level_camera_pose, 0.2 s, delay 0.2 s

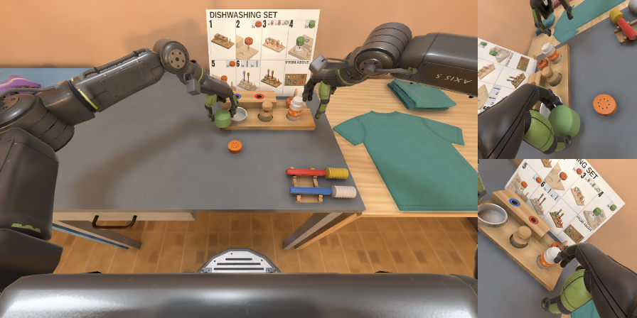R 224 338 439, 0 100 0, -14 0 99, 66, tips 15 6 125, 23 87 125, 6 87 125, -10 40 66, -21 39 60. L -54 387 454, 0 100 -1, -91 0 -41, 48, tips 15 -12 125, 24 -76 126, 6 -74 126, -10 -43 56, -22 -42 51. Base. Head 0 54. Camera 1311, 0 82 58, 100 0 0
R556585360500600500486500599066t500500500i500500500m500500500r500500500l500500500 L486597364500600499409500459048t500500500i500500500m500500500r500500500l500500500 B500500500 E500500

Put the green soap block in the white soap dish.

R556585360500600500486500599067r500500499 L493597372500600500409500459033t501478497i498511499m500510497r500501500l501501501 E501500
